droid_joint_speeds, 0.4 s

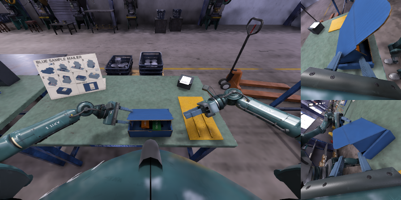R joints 42 62 -56 98 -46 69 -41, 395 -175 188, -16 89 -42, 72 -18 -67, 42. L joints 32 56 -52 111 -86 43 -83, 426 117 129, 22 -78 -59, -87 13 -48, 55. Torso joints 477. Base. Head 0 46. Camera 110 0 586, 70 0 -72, 0 -100 0

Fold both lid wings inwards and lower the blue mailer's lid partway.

[-0.11, 0.03, -0.07, -0.12, 0.53, 0.07, 0.85, 0.62, 0.00, 0.00, 0.00, 0.00, 0.00, 0.00, 0.00, 0.51, 0.000, 0.000, 0.000, 0.000, 0.00, 0.00]
